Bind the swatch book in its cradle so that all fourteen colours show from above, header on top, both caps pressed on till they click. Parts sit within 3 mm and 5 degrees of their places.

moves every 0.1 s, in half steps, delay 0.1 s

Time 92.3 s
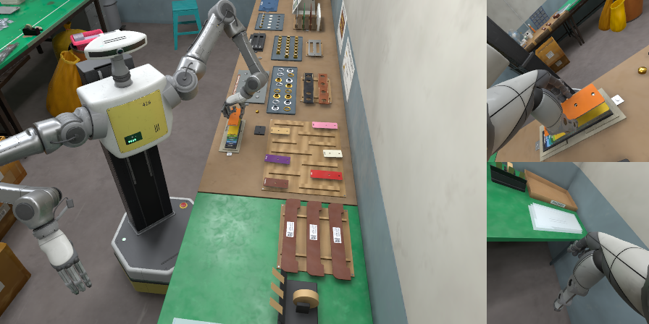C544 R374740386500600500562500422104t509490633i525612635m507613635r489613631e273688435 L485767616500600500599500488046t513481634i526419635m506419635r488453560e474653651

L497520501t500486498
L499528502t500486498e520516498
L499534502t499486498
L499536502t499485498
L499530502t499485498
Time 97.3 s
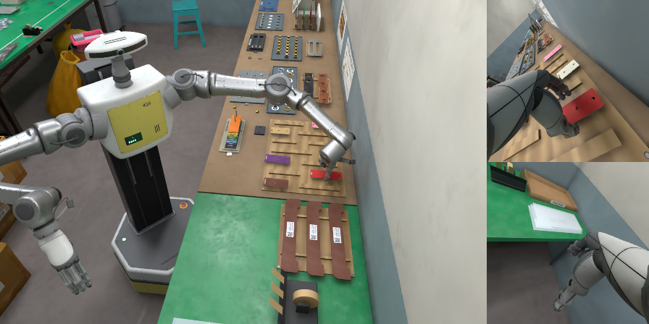C544 R374740386500600500562500422104t509490633i525612635m507613635r489613631e273687435 L588780528500600500487500401065t512490634i526409635m507408635r489456571e532695561

L499526502500502500500t501495500i500505500m500505500
L499520502t501492500i500509500m500508500
Lt502490500i500510500m500510500
Lt501496500i500505500m500505500
Lt500502500i500501500m500505500
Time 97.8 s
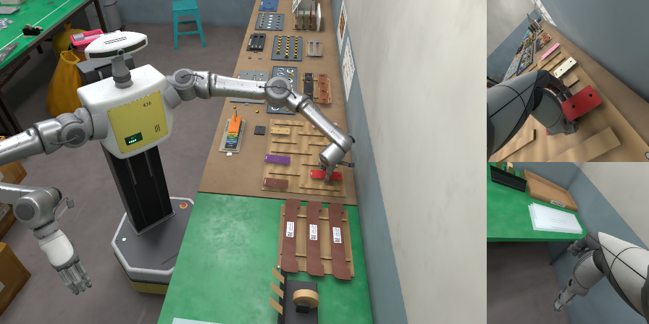C544 R374740386500600500562500422104t509490633i525612635m507613635r489613631e273687435 L588784528500600500486500401048t513482634i526418635m507418636r489456571e532698560

Lt500496499i499502499m500502499
Lt501489498i499505499m500503498r500500497
L497494501t501484497i499506499m500504498
L497484501t501486498m500505499r500500497
L495462504t501486498i499508499m500507499r500500497
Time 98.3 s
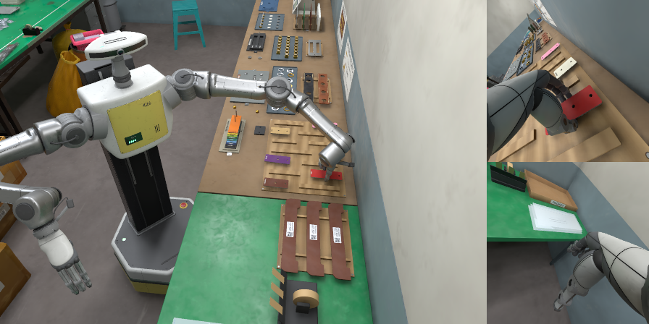C544 R374740386500600500562500422104t509490633i525612635m507613635r489613631e273687435 L588783528500600500486500401046t514481633i525419635m507419635r489456569e532697560

L489438510500496500500t500487498r500500497
L469420528500486500500t500487498r500500497
L443416549500474500500t500487498i500508499r500499497
L422430569499466502500t500486498r500499497e494444588
L410450580499460502500t500486498r500499497e491454591
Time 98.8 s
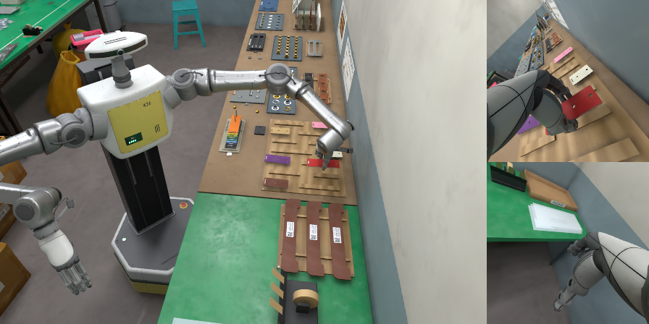C544 R374740386500600500563500422104t509490633i525612635m507613635r489613631e273687435 L580765535501600500499500400045t513481634i526419635m507419635r489456563e532683577

L405470584501458503500t500486498r500499498
L402480585501456503500t500486498
L398484587501454503500t500486498r500498499
L398488587500454504500t500486498
L398490587500456504500t500486498
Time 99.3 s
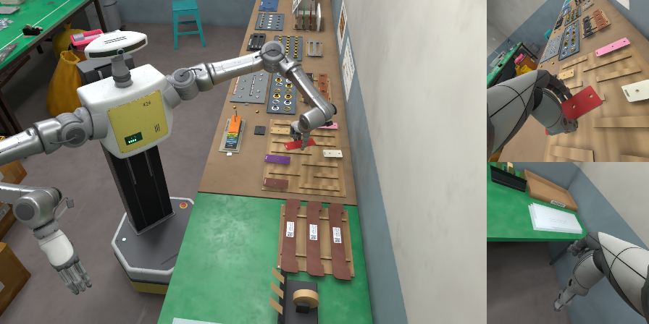C544 R374740386500600500562500422104t509490633i525612635m507613635r489613631e273687435 L554758557502600500537499407046t513481634i526420635m507419635r489454560e525675604

L400494589500456504500t500486498
L400496589501454503500t500486498
L399496586501454503500t501486498
L398496587500454504500t501486498
L398498587500456504500t501486498
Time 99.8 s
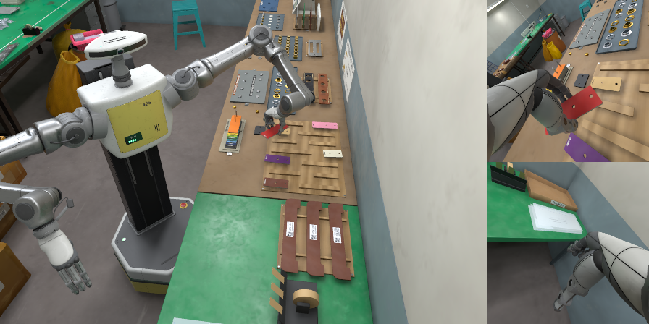C544 R374740386500600500562500422104t509490633i525612635m507613635r489613631e273687435 L528757580502600500571499430046t513481634i526420635m507419635r489453560e509668629

L398500587500456504500t501486498e415470579
L398502587501454503500t501486498e406468576
L398504587499454502500t501486498e397466568
L401506587501456503500t501486498e393464558
L408508579501460503500t501486498
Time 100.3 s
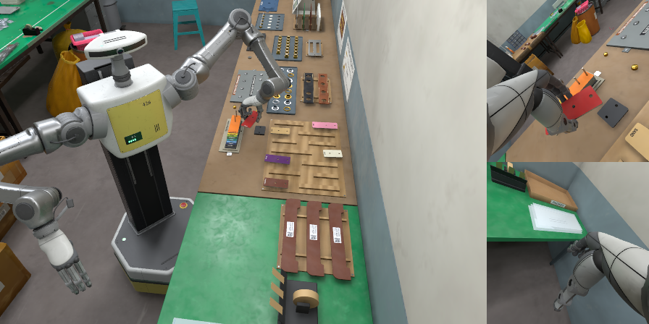C544 R374740386500600500562500422104t509490633i525612635m507613635r489613631e273688435 L501758603501600500593499464046t513481634i526420635m507419635r489453560e483658649

L419514570499464502500t501486498
L442518548499474502500t501486498
L465520530501484503500t501486498
L483514515t501486498
L495506508500498500500t501486498
